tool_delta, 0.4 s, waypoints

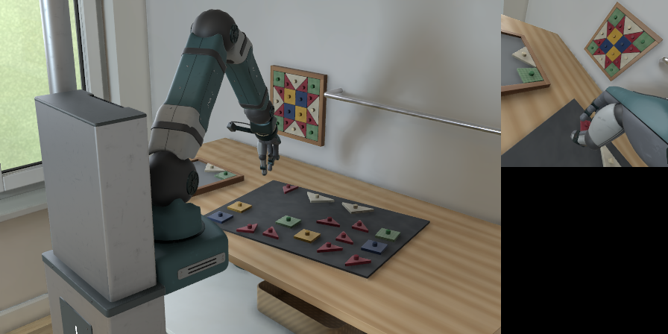R 49 622 1705, -4 100 1, 42 0 91, 12, tips 15 27 124, 15 66 125, 6 44 74. Base. Camera 710, 0 34 94, 100 0 0

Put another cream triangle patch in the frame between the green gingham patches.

R351523516499495520500t500500500i500500500m500500500 B500500500
